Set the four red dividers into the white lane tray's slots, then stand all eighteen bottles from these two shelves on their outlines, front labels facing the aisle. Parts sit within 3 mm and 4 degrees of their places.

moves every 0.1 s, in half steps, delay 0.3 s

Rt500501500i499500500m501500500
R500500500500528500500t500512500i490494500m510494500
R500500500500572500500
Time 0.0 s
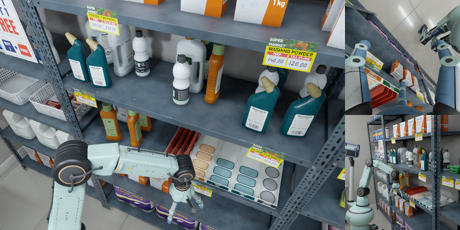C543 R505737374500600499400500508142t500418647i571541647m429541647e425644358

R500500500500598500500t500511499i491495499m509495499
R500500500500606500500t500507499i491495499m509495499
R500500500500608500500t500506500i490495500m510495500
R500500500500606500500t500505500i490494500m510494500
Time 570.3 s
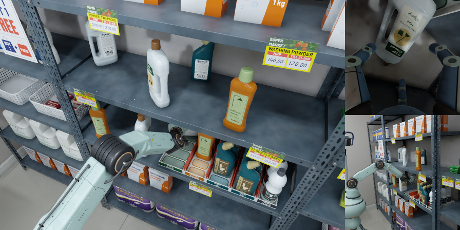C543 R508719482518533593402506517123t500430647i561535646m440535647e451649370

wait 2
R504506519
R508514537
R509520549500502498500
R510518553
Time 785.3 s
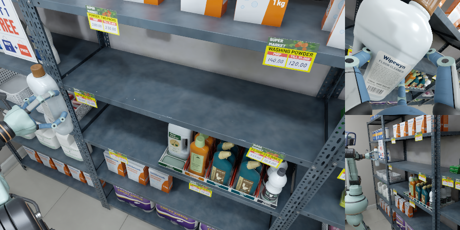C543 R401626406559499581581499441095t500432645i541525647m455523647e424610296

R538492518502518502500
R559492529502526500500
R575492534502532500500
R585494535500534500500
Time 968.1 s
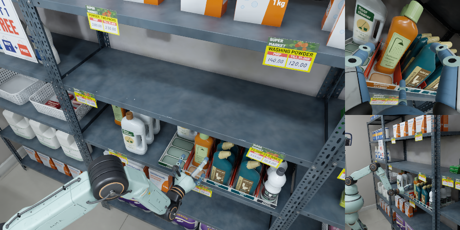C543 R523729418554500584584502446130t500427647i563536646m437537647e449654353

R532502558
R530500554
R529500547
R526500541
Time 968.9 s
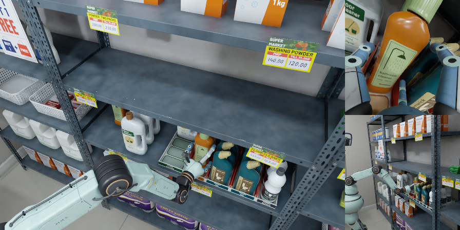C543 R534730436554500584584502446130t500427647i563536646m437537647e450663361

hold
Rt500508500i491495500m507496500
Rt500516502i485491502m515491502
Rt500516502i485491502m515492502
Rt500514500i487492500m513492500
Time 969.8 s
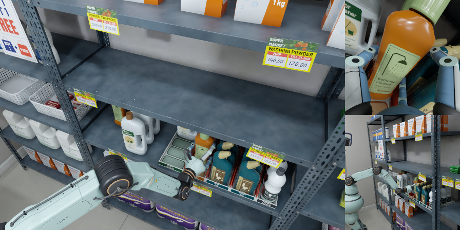C543 R536729439554500584584502446101t500439648i549529648m451529648e450665362

Rt500528497i486481498m513485498
Rt500532496i486478497m515481497
hold
hold
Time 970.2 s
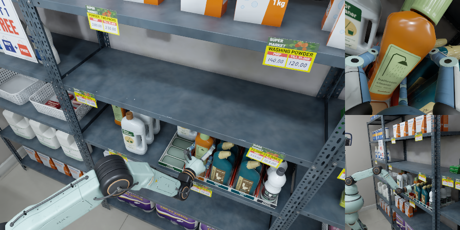C543 R536729439554500584584502446094t500442648i545529647m455529647e450665362

R500494500500498500500
R500488500
R500488500500500500500
R500490500t500512499i497495500m503495500
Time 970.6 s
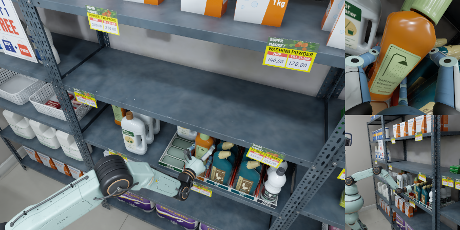C543 R536729439554500584584502446092t500442647i545528647m456528646e450665361

Rt500519497i495492499m505491500
Rt500523496i494488499m507488500
Rt500528496i493481498m511483499
Rt500533494i491477497m514479497
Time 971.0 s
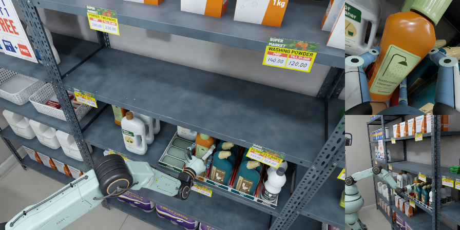C543 R536728439554501584584502446093t500443647i544529647m455528646e450664361

Rt500534494i489476497
hold
hold
R498494498
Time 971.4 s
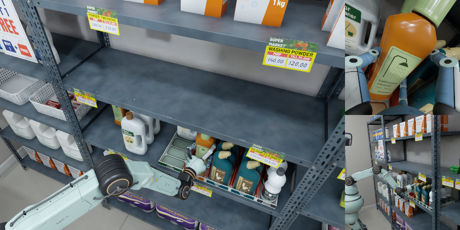C543 R536728439554500584584502446092t500444646i543530646m454529647e449664361

R495492493
R491486489500500498500
R489480487500500496500
R488470481500500496500
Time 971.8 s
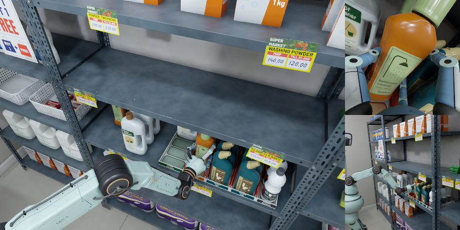C543 R536728439554500584584502446091t500445646i543530646m455529647e449663361

R486460476
R480454478
R474454483
R460460494
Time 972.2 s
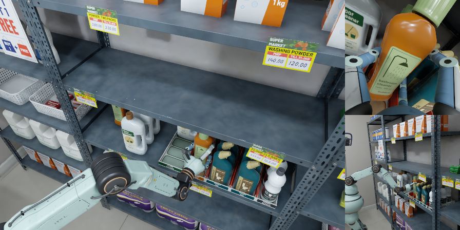C543 R534724435554499584584500446091t500445646i543530646m455528647e448659360

R447468502
R435480507
R429488508
R424494510
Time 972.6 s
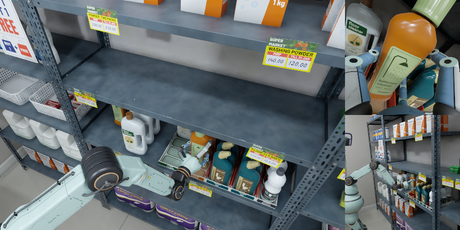C543 R528714432554499584584500446091t500445646i543530646m455528647e444648357

R421498509
R414504513
R408506514
R400508513500498500500
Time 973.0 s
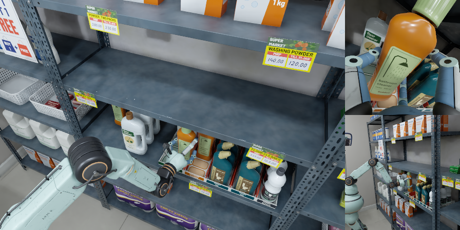C543 R512712434554499584584500446091t500445646i543530646m455529647e436640360

R396510513
R396512515
R396512517
R393512518
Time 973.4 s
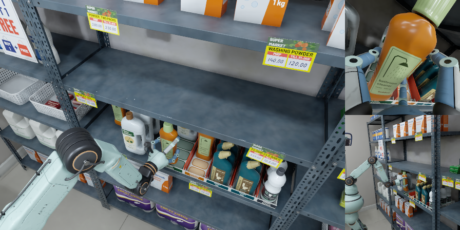C543 R492713436553499585585500447091t500445646i543530646m455528647e428635364

R397510519
R397510523
R400510527
R400512533
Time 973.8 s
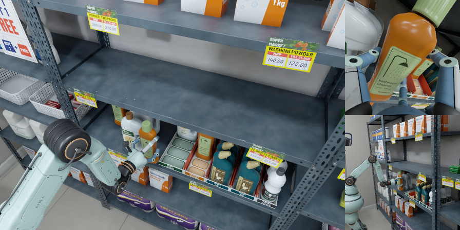C543 R469716440553499585585500447091t500445646i543530646m455529647e419634372

R401512539
R404512546
R410510550
R423508558
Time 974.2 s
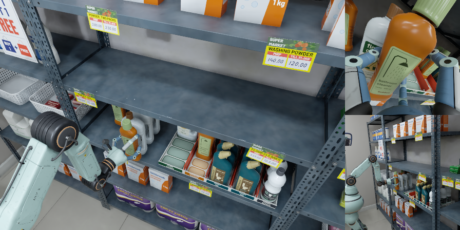C543 R446719446553499585585501447091t500445646i543530646m455528647e406635382

R434508567
R449508579
R462506590
R473506596
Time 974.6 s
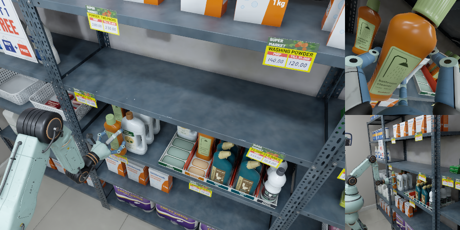C543 R427722458553498585585501447091t500445646i543530646m455528647e391638390

R481504599
R485504597
R490504589
R493508568
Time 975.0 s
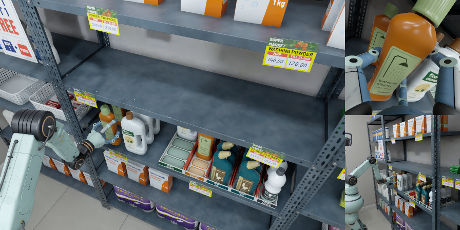C543 R418724477553498585585501447091t500445646i543530646m455528647e383643396

R496512540
R500516518
R503518506
R502512500
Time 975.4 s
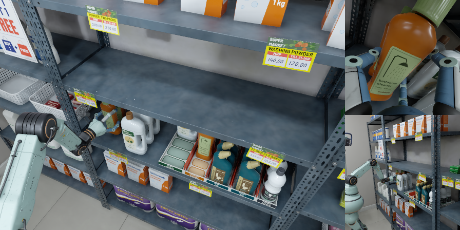C543 R415726497553498585585501447091t500445646i543530646m455528647e380652401

hold
hold
hold
hold
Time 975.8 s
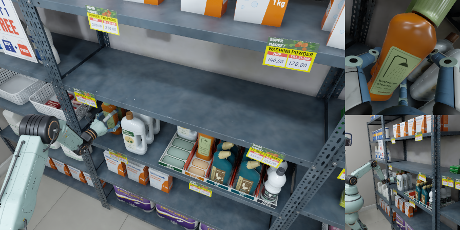C543 R415730499553498585585500447091t500445646i543530646m455528647e380656403

hold
hold
R500500500
R500502500
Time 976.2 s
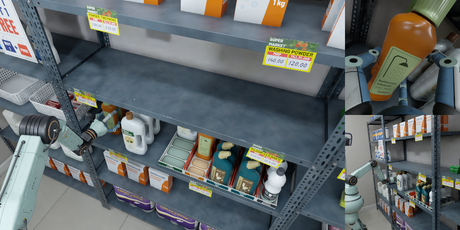C543 R415730499553498585585500447091t500445646i543530646m455528647e380656403

hold
R500502498500502500500
hold
R500500500500500500500
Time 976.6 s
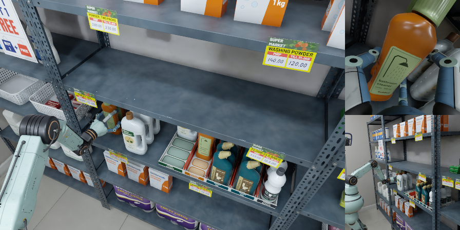C543 R415730499553498585585501447091t500445646i543530646m455528647e380656403

hold
hold
R498500500t500490500i510506500m491505500
Rt500482499i514508500m487507500
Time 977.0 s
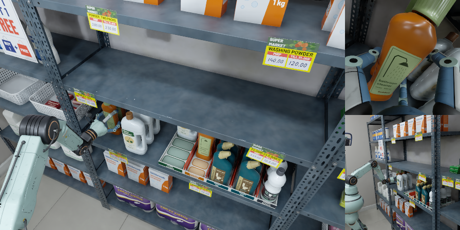C543 R415730499553498584584501447091t500445646i543530646m455528647e380656403

Rt500478496i519511497m484509498
Rt500482497i520511495m482509497
R500502500t500498500i514506497m490505499
Rt500507503i505500501m495501501
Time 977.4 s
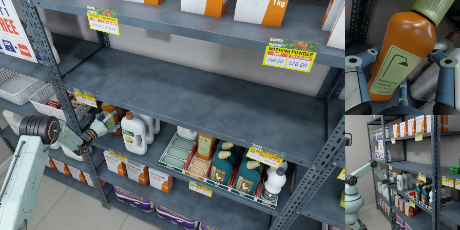C543 R415730499553498585585501447104t500438646i549533647m450532647e380656403

Rt500510503i501497503m498500502
Ri499496503m499499501
Ri499497502
Rt500502500
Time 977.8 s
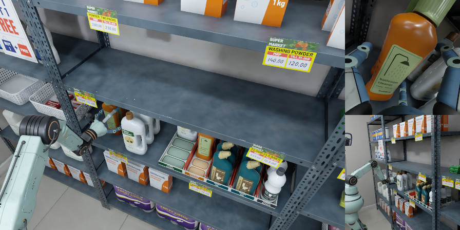C543 R415730499553498585585501447138t500426645i568543644m434539645e380656403

Rt500501500
hold
R498500496
R492500479
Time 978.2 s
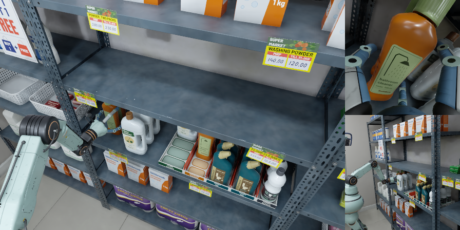C543 R415730499553498585585501447132t500432647i567539647m434539647e380656403

R484500462
R478500447
R477500435
R497498421
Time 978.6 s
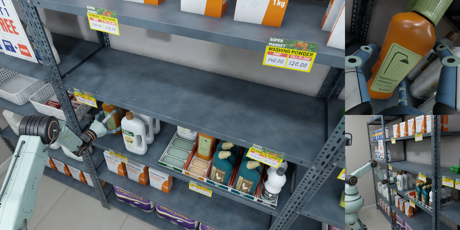C543 R414730497553498585585501447131t500433647i566538647m434539647e379656403

R522498410
R542498408
R556500414
R567498423
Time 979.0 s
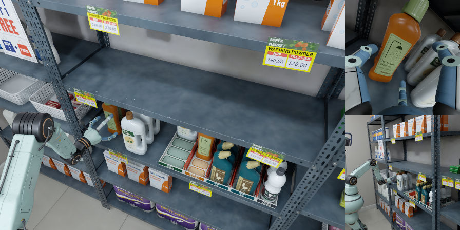C543 R410730485553498585585501447131t500433647i566538647m434539647e378650400

R576498432
R583498437500500502500
R591500442
R592500446
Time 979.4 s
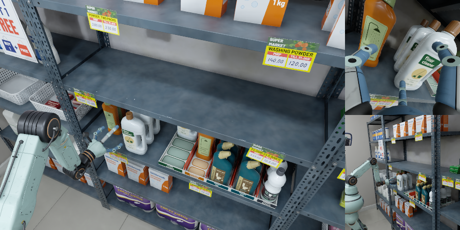C543 R422730464553499585585501447131t500433647i566538647m434539647e387646396

R594498448
R596498450
R597498456
R601498463
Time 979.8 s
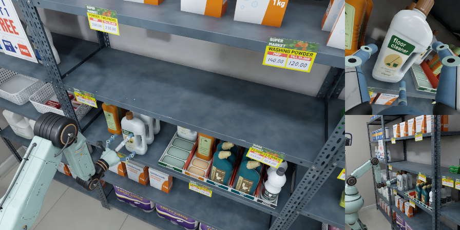C543 R441730450553499585585502447131t500433647i566538647m434539647e404644390

R598500466
R602500471
R604498473500500502500
R603498475
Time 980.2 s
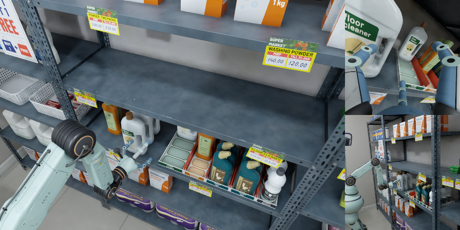C543 R463729441553499585585501447131t500433647i566538647m434539647e421644380

R605498477
R597500480500502500500
R589500482
R590500484
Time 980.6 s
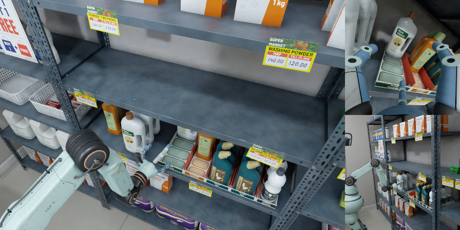C543 R485729434553499585585502447131t500433647i566538647m434539647e433646370

R596500486
R597500493
R593502500500502502500
R569500510
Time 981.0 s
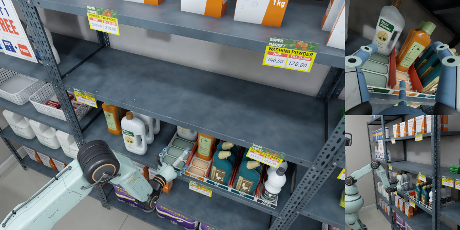C543 R506729430553499585585502447131t500433647i566538647m434539647e442650363

R547500515
R523500513
hold
hold
